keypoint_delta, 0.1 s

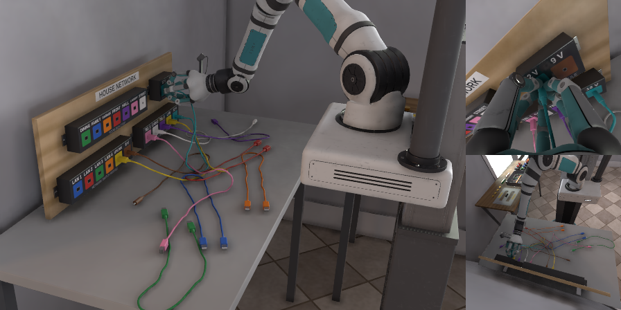R -196 528 1651, -91 28 31, 26 96 -9, 5, tips 0 -16 144, 10 -1 145, 4 7 144, -5 6 143, -11 -2 145. Base. Camera 707, 1 41 91, 100 -3 0

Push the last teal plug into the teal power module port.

R494500502495479501506519497t500525481i463510464m480471467r521473468l538510464 B500500500
